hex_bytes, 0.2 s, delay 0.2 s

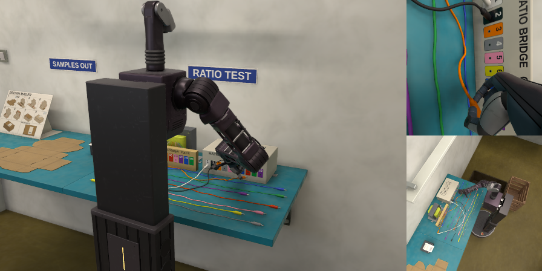R 176 684 1530, 55 82 -14, -1 18 98, 2, tips 14 30 90, 15 50 91, 6 38 53, -9 36 47, -18 35 42. Base. Camera 724, 0 30 95, 100 0 0

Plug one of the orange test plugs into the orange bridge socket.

8A486C75C6CA7BC6C0FFF800800800800800800800800800800800800800800800800800800
